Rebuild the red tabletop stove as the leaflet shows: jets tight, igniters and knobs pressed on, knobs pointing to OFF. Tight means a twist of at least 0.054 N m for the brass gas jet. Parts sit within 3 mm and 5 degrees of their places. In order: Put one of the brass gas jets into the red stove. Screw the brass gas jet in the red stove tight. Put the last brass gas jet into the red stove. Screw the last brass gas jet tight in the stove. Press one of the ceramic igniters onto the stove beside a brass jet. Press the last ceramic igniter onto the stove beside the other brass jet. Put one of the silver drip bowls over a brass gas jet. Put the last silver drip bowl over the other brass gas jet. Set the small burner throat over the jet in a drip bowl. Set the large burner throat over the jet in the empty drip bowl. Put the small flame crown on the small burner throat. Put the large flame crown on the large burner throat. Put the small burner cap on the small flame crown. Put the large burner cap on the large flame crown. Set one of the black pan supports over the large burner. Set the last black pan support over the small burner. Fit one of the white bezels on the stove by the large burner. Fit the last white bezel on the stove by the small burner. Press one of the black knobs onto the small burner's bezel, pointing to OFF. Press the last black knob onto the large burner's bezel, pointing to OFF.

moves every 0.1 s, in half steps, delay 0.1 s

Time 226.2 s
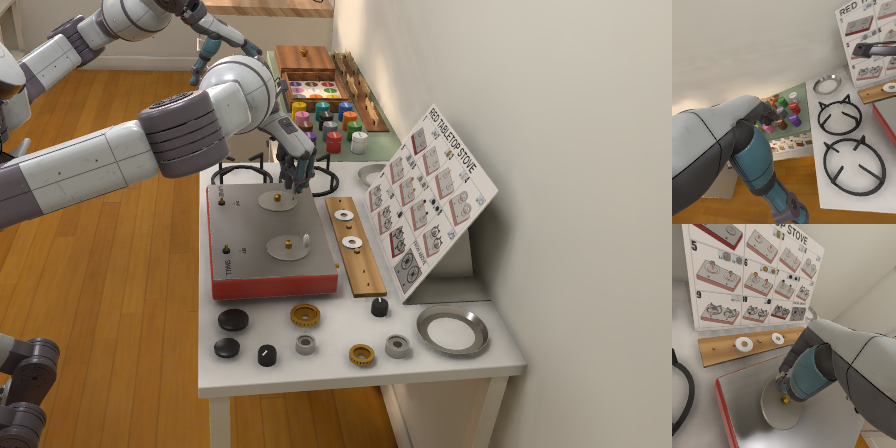C533 R493685578500600500577499436000t522545652i525572654m509556579e453614484 L446652648500600500414500449119t522529642i530355644m506355645e338651692

R497514503i501489497
R499510501i502488496
R500506500
hold
R500502500
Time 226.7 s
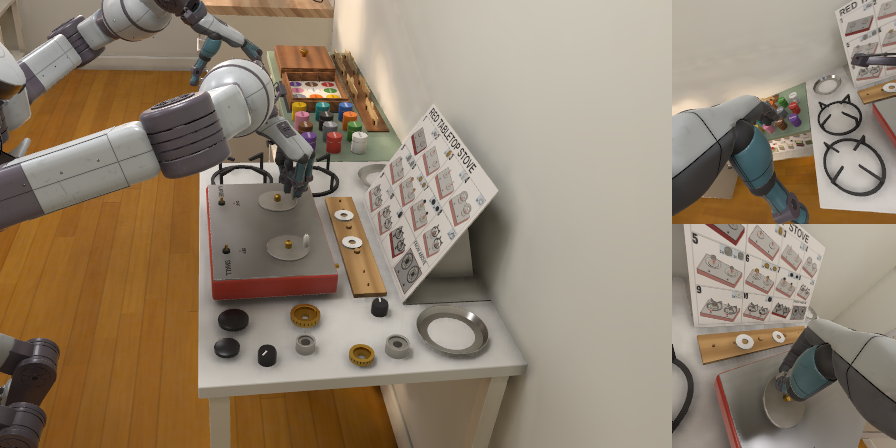C533 R492688579501600498577498437000t522545653i525572654m509556578e453615485 L446652647500600500414500449119t522529642i530355644m506355645e338651692

hold
hold
hold
R500510500t503519493i503481493m500499501
R500516500t504525490i504475489
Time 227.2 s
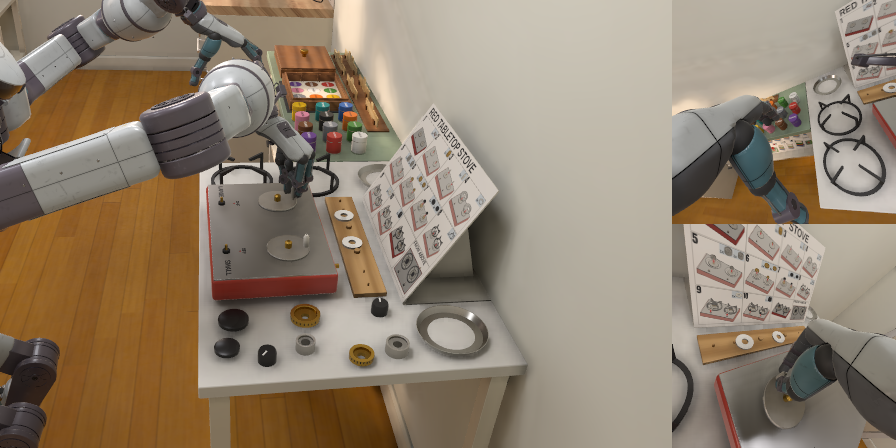C533 R492688579501600498577498437000t522546652i525572654m509556579e453615485 L446652648500600500414500449119t522529642i530355644m506355645e338651692

R500520500t504526490i504474489
R499518501
R499520501m500501499
R500518500
R499510501t504525490
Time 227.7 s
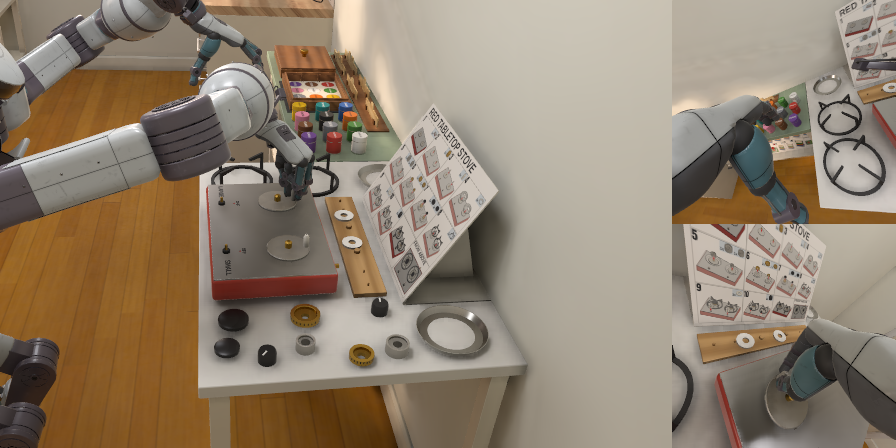C533 R492689579501600498577498436000t521547652i524572654m509556578e453616486 L446652647500600500414500449119t522529642i530355644m506355645e338651692

R499504501
R499498501
R500494500
R499494499
R497494500
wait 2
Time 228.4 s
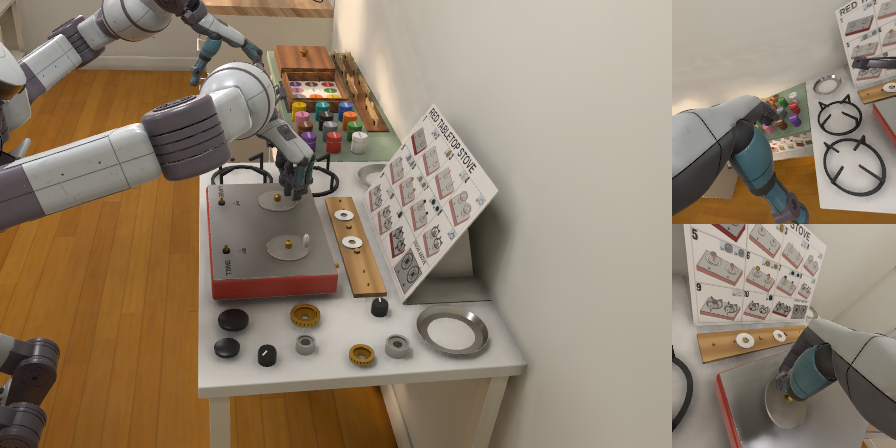C533 R492689579501600498577498437000t521546652i525572654m509556578e453616485 L446652648500600500414500449119t522529642i530355644m506355645e338651692

Rt502513495i502486495
R499494501t500499500i500499500
Ri500501500
hold
Rt500499500i500500499
R500498500i500500499
Rt500495500i499503499m500500501
Rt500494500i499505500m500500502
